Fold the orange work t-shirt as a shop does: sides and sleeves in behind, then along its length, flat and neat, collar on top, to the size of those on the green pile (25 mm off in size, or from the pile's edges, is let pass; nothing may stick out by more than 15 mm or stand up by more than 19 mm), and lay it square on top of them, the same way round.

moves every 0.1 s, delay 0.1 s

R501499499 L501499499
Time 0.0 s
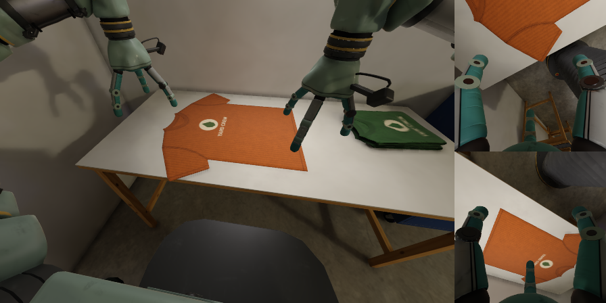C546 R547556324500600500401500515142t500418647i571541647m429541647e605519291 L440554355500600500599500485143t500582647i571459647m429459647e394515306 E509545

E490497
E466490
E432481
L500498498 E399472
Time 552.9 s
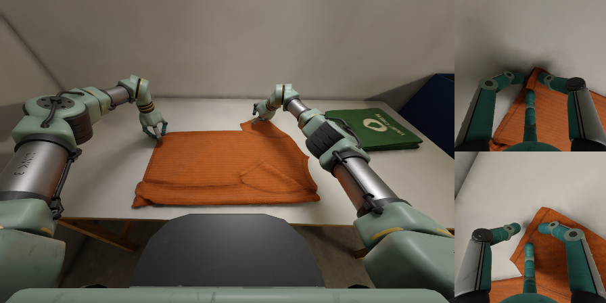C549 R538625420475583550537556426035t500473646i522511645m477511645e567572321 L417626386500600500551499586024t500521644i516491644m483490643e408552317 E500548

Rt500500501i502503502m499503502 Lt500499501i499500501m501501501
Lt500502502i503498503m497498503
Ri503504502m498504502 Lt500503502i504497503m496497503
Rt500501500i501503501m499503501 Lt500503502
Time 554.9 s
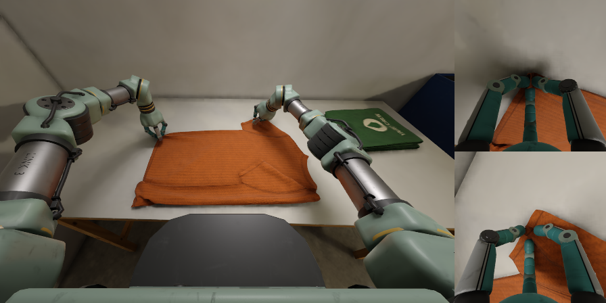C549 R538626420475583550537556426019t500482646i515507645m484507645e568573320 L418627386500600501551499586005t500511643i508496642m491495643e408552317 E500548

Rt500510495i486494493m514494493 L501501498t500497499i496502498m505503498
Rt500508496i490496495m511496495 Lt500499500i498500500m503502499
Rt500503499i496499499m504499499 Lt500500501i500499501m501500501
Lm501501500
Rm504499499 L501501497i498500500m502501500
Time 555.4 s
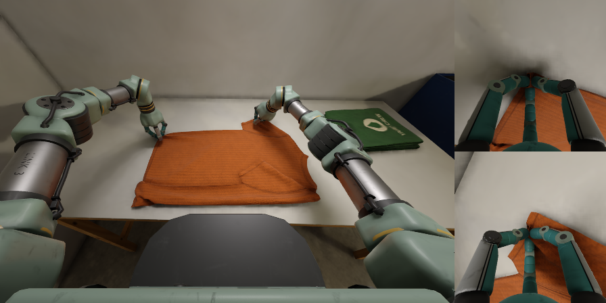C549 R538626419475583550537556426004t500489643i508504643m491504643e569574320 L418627386500600501551499586006t500511644i509495644m491494644e408552317 E500548

R500499497t500503499i495498498m505498498 Lt500498500i497501499m503502499
Rt500504499i493497497m507497497 Lt500497499i495502498m505503498
R501500497
Li496502498m504503498
R501499497t500504499m507497497
Rt500505498i492497496m508497496 L502502497t500494497i492504495m508505495
Li491504495m509506495
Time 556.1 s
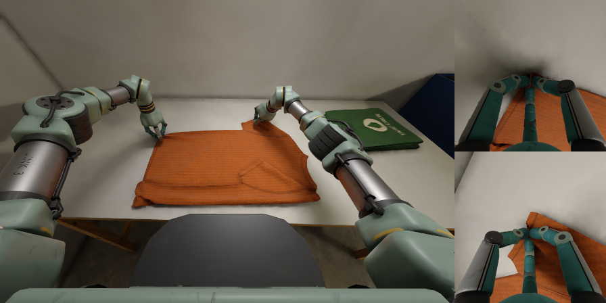C549 R539626419475583550537556426003t500490644i508503643m491503643e569574320 L418627386500600501551499586005t500510644i509496644m491494644e408552317 E500548

R501500497i493497497m507498497
Rt500504498i494498497 Lt500493497i490505495m510506495
Rt500507497i490495495m510496495 Lt500489495i485507491m515509491
Rt500508496i489495494m512495494 Lt500488493i484508489m516510489
R501500497t500513493i483492489m517492489 L502501498t500484491i480511485m521512485
Ri482491488m518492488
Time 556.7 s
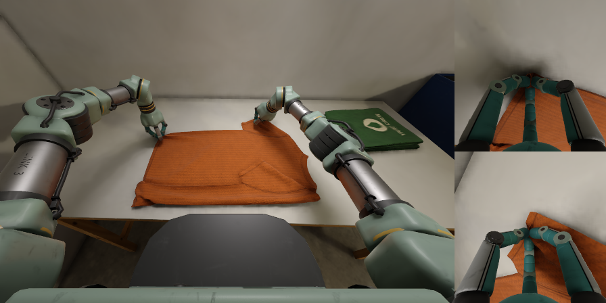C549 R539626419475583550537556426002t500490644i508503644m492503644e570574320 L419627386500600501551499586003t500509644i508497644m491494644e408552317 E500548

Rt500517490i478489484m522489484 Lt500483490i478511484m523513484
R501500497t500518489i477488482m523489483 L502501497i478512483m523514483
hold
Ri476488482m523489483
Rt500518489
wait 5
R500494497 L501499498
R500488497499500499500 L501496497500500500500
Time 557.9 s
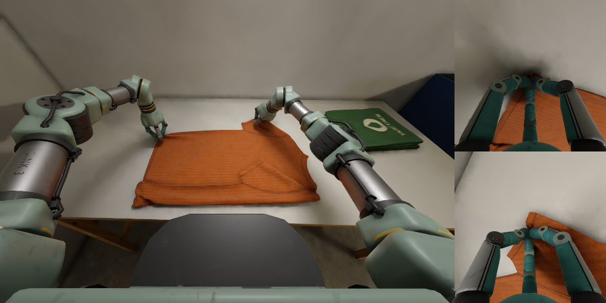C549 R539626419475583550537556426001t500490644i507503644m492502644e570574320 L419627386500600501551499586003t500509644i508496644m491494644e408552317 E500548

R500482496 L501494497501500500500
R501478496 L501492497
R501477494499500500500 L500490497t500483489
R500475493499500500500 L500489496502500500500
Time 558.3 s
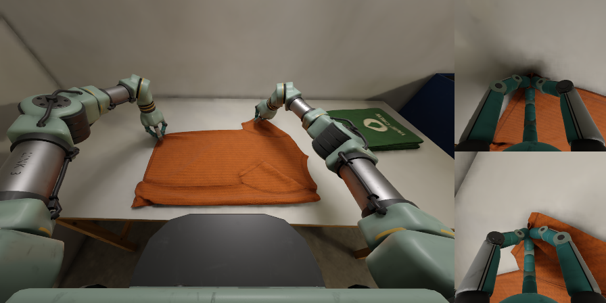C549 R539623418476583549538555425001t500491644i507503644m492502644e572572320 L419626386500600501551499586003t500509644i508497644m491494644e407551316 E500548

R500476491 L500490496
R500476490499500499500 L500490496502500500500
R500475488499500499500 L500490495
R500476488498500499500 L500490495502500500500
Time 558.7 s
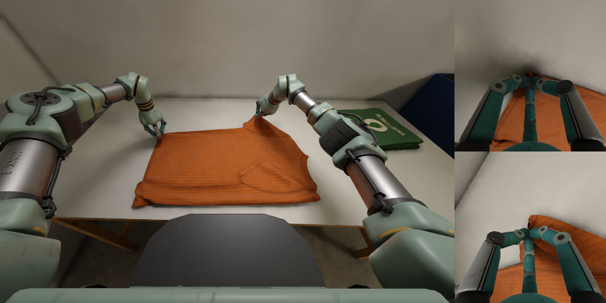C549 R539615416476584549538554425001t500491644i507503644m492502644e575569320 L419623385500600503551498586003t500509644i507497644m491494644e405549315 E500548

R501482490
hold
hold
L501498498
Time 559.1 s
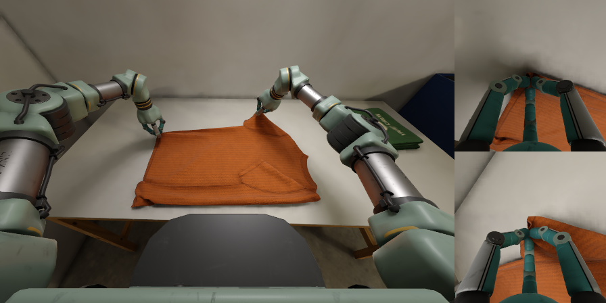C549 R539609413477585547538553424001t500491644i507503644m492502644e578566319 L419621385500600504551496586003t500509644i507497644m491494644e402547314 E500548

hold
hold
hold
hold
hold
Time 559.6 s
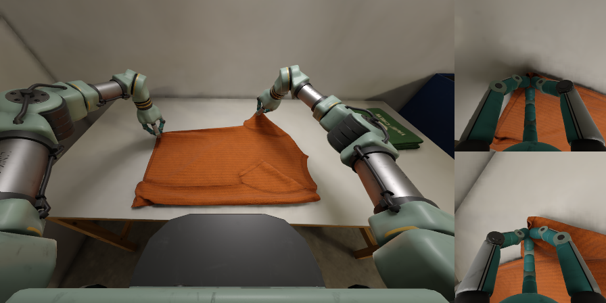C549 R539609413477585547538552424001t500491644i507503644m492502644e578565319 L419621384500600504551496586003t500509644i507497644m491494644e402547314 E500548

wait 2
R500491492 L500496496
R500483487 L500493495501500500500
R501477482499500500500e511496497 L500491493
R500475479499500499500e512493497 L500489492502500500500
R500475477498500499500e512493496 L500490492502500500500
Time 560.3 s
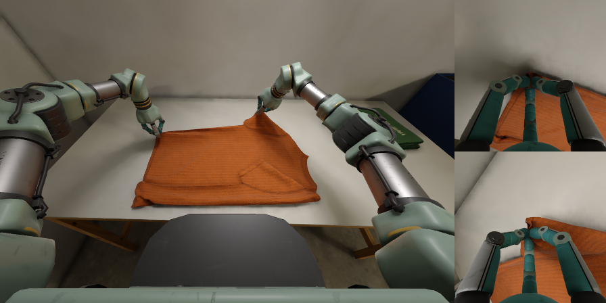C549 R539606410477585547538552424001t500491644i507503644m492502644e582564318 L419619383500600505551496586003t500509644i507497644m491494644e401546313 E500548

R500476475498500499500e514490496 L499490491502500500500
R500477473 L500491491502500500500
R500479471498500499500 L500491490502500500500
R500481469 L500491490502500500500
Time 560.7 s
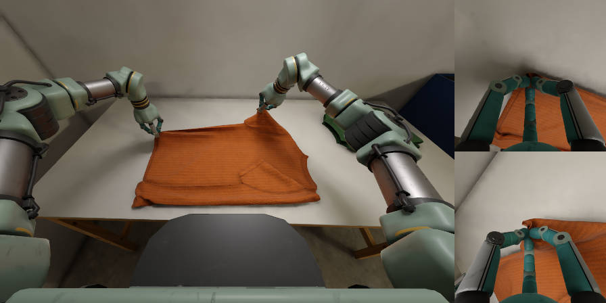C549 R539598403478586545539551423001t500491644i507503644m492502644e588562316 L418617381500600507551494586003t500509644i507497644m491494644e397543310 E500548

R500482467498500499500 L500491490502500500500
R500483466 L500492489502500500500
R501485465498500499500 L500493489502500500500
R500487464498500499500 L500494488502500500500
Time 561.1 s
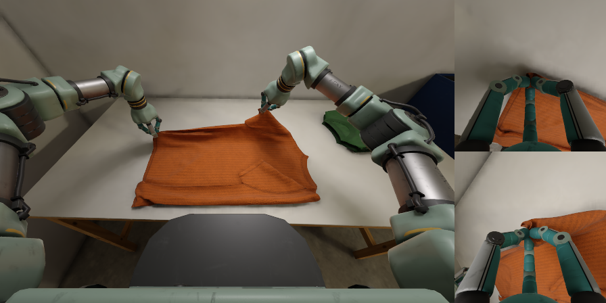C549 R539592393479587544539549422001t500491644i507503644m492502644e594559314 L418614379500600509551492586003t500509644i507497644m491494644e393542308 E500548

R500488464497500499500 L500494488502500500500
R500490463 L501495488502500500500
R500492463 L501496488502500500500
R500495463498500500500 L501496488502500500500
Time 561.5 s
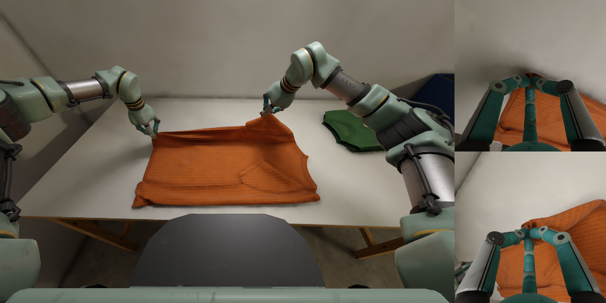C549 R538589381480588542540547421001t500491644i507503644m492502644e600557311 L418613375500599512551490586003t500509644i507497644m491494644e389540305 E500548

R500497463 L500497488502500500500
R500498463498500499500 L500497488502500500500
R500500463498500499500 L500498488502500500500
R500502464498499499500 L500499489502500500500
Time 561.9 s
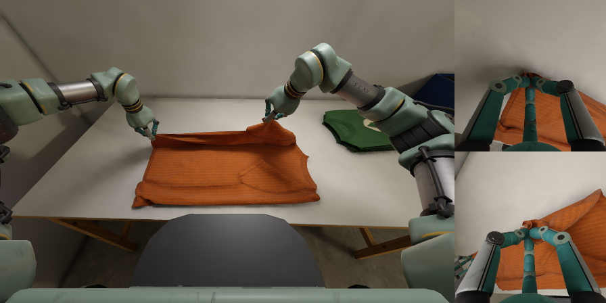C549 R538588369480589541540546420001t500491644i507503644m492502644e606556307 L418612372500599514551488585003t500509644i507497644m491495644e385540302 E500548

R500504466498500499500 L500500489502500500500
R500506467498500499500 L500500490
R500507469498500499500 L500500490502500500500
R500508470 L500500490
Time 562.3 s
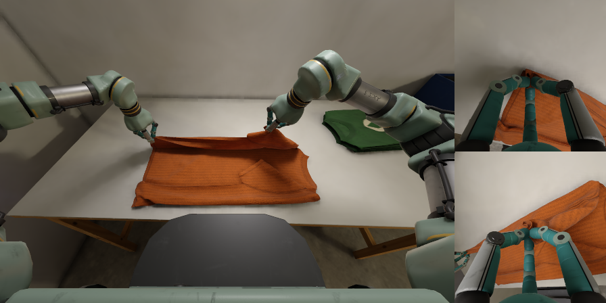C549 R538589358481590539540543419001t500491644i507503644m492502644e609556305 L418613369500599516551486585003t500509644i507497644m491495644e382540299 E500548

R500509472498500500500 L500501490502500500500
R500509473498500500500 L500501491
R501510475498500499500 L501502492502500500500
R500510477 L501502493
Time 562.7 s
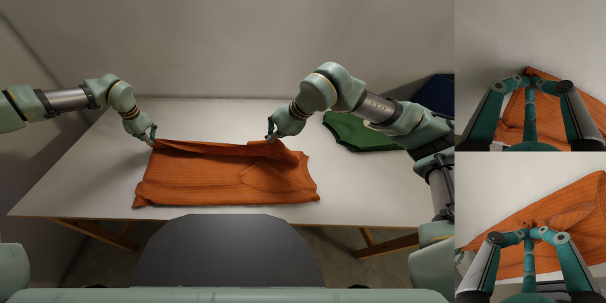C549 R538592349482591538540542419001t500491644i507503644m492502644e612558302 L418613366500598518551485585003t500509644i507497644m491495644e380540297 E500548

R500511479498499499500 L501502493
R500511481 L500502493501500500500
R501511482498500500500 L500502494501500500500
R501511484 L500503494502500500500
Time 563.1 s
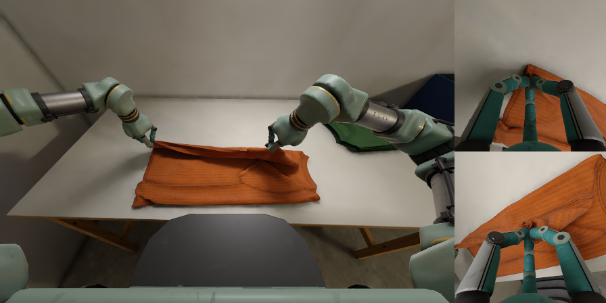C549 R538596342482592536541540418001t500491644i507503644m492502644e613560301 L418614364500598519551483584003t500509644i507497644m491495644e379541296 E500548

R500510486 L500502495
R500507490499500499500
hold
hold
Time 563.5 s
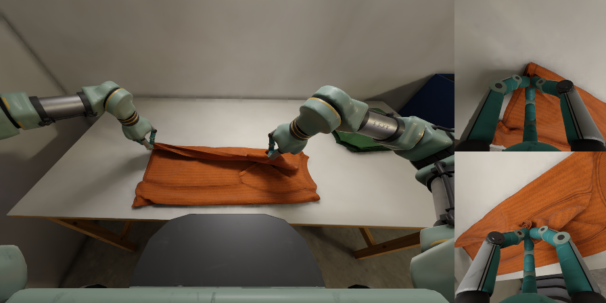C549 R538600338483592535541539418001t500491644i507503644m492502644e614562300 L418615363500598521551482584003t500509644i507497644m491495644e377541295 E500548

R500499499
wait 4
R500499500 L500498500
hold
hold
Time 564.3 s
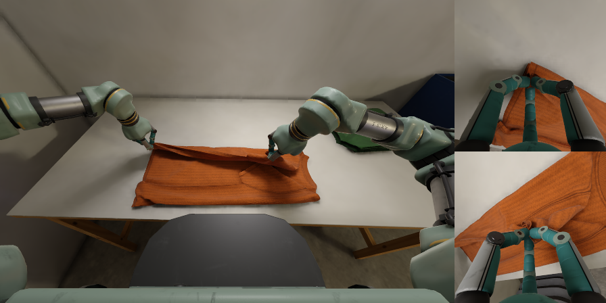C549 R538600337483592534541538417001t500491644i507503644m492502644e614562300 L418615363500598521551482584003t500509644i507497644m491495644e377541295 E500548

hold
hold
R501494503501500501500 L500498501
R501490507 L500497502499500500500
R501486511502500501500 L501496503
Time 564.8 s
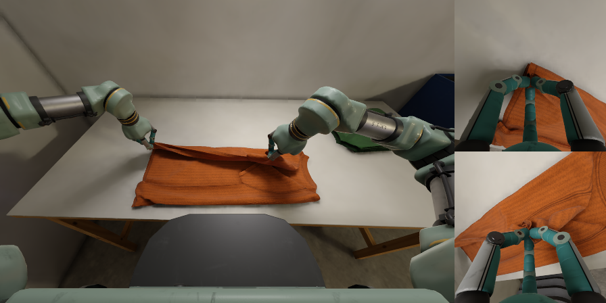C549 R538600338483592535541539418001t500491644i507503644m492502644e614562300 L418615363500598521551482584003t500509644i507497644m491495644e377541295 E500548

R501485513 L501496503498500500500
R500484515502500501500 L501496504
R500483516 L500496504498500500500
R500483517502500501500 L500496504
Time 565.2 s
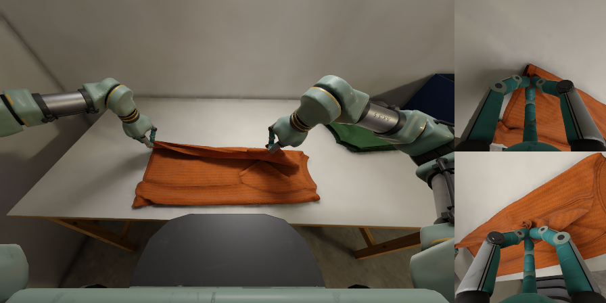C549 R538595343482591536541540418001t500491644i507503644m492502644e614559301 L418614365500598519551484585003t500509644i507497644m491495644e379541296 E500548

R501483519502500501500e495496505 L500495505498500500500
R501484520503500501500e494499505 L500496505498500500500
R501485521e493498506 L501496506
R501487522502500501500 L501496506
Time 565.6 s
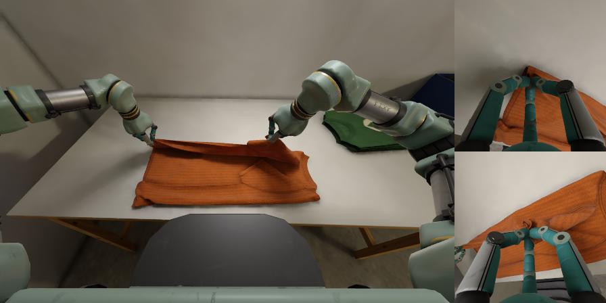C549 R538590349481590538541543419001t500491644i507503644m492502644e612558302 L418614367500599517551486585003t500509644i507497644m491495644e381541298 E500548

R501489523 L501497506
R501489525 L500497506
R500489526501500500500 L500496506
R500490528 L500496506
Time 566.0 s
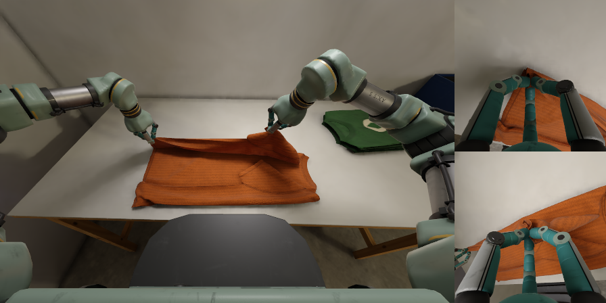C549 R539587358480590539540544420001t500491644i507503644m492502644e610557304 L418613369500599516551486585003t500509644i507497644m491495644e382540299 E500548

R500492528 L500497506
R501493528 L500497506
R501493528 L500498506
R501494527 L501498505
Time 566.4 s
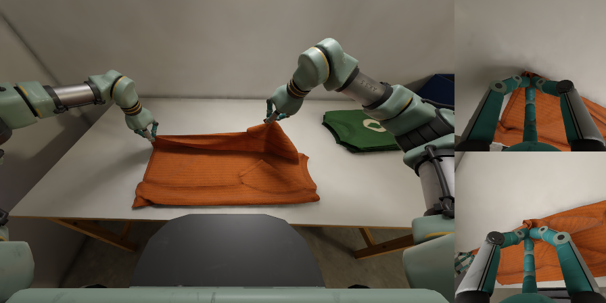C549 R539585367480590539540544420001t500491644i507503644m492502644e606555307 L418613371500599516551486585003t500509644i507497644m491495644e384540301 E500548

R500496525 L501499505
R501500523 L501500505
R501503521 L501501505
R501507520 L501502504
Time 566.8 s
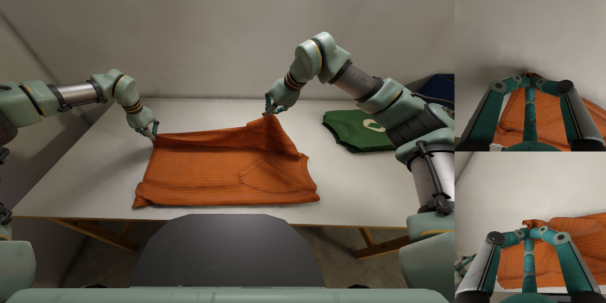C549 R539584376480590539540544420001t500491644i507503644m492502644e602553310 L418613373500599516551486585003t500509644i507497644m491495644e385541302 E500548

R501510518 L502503503
R501513516 L502503503
R502515515 L501503503
R502515513 L501503502
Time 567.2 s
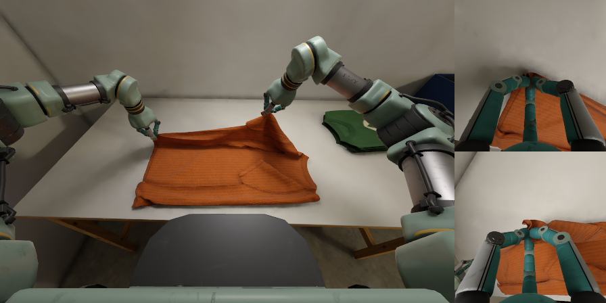C549 R539588382480590539540544420001t500491644i507503644m492502644e599555311 L419614375500599516551486585003t500509644i507497644m491495644e387541303 E500548

R502514511 L502503502
R501509507
hold
R501500500
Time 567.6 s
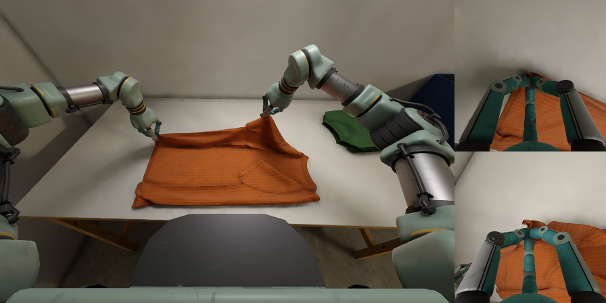C549 R539593386480590539540544420001t500491644i507503644m492502644e597558312 L419616376500599516551486585003t500509644i507497644m491495644e388542304 E500548

hold
hold
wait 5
R500499500
R500500504501500500500 L500499501499500500500
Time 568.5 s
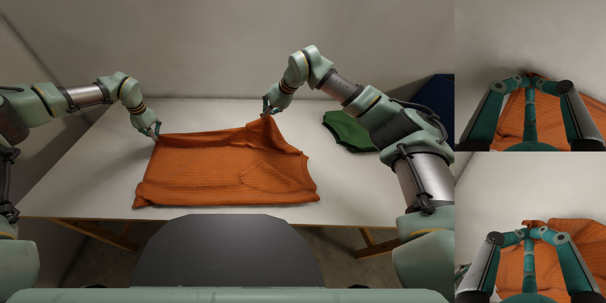C549 R539593386480590540540544420001t500491644i507503644m492502644e597558312 L419616376500599516551486585003t500509644i507497644m491495644e388542304 E500548

R500501509 L500499503
R500502514502500501500 L500500505498500500500
R500503517 L500500505498500500500
R500505518502500501500 L500501506497500500500
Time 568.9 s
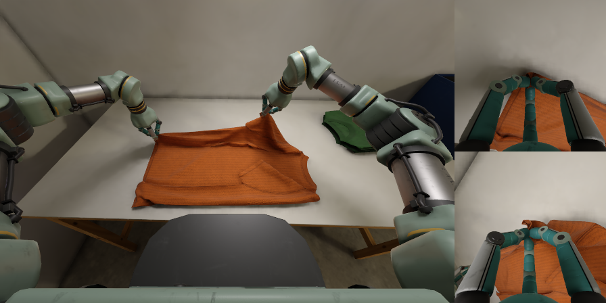C549 R539594390480589541540545420001t500491644i507503644m492502644e596558313 L419616377500599515551487585003t500509644i507497644m491495644e389543305 E500548

R500506519502500501500 L500501506497500500500
R500507520503500501500 L500502507497500500500
R500508521503500501500 L500502507497500500500
R500510520503500501500 L500502506
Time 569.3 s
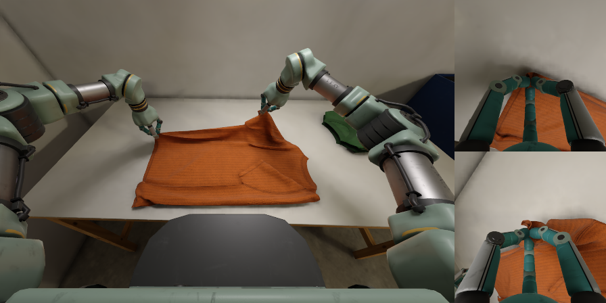C549 R539596396479588542540547421001t500491644i507503644m492502644e592559315 L419617380501599511551490586003t500509644i507497644m491495644e392543308 E500548

R500511520 L500502506498500501500
R500512519502500501500 L501503506498500501500
R500512518502500501500 L500503506497500500500
R500514517503501501500 L500504505
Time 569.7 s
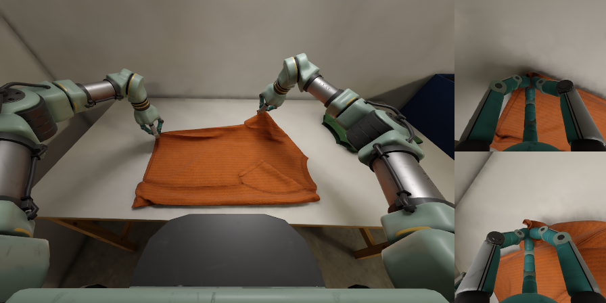C549 R539600404478587544539550423001t500491644i507503644m492502644e587562317 L419618382500600508551493586003t500509644i507497644m491495644e396544310 E500548

R500515517 L500504505498500500500
R500516515502500501500 L500505504498500500500
R500516514502500501500 L500505504
R500516512502500501500 L500505503498500500500
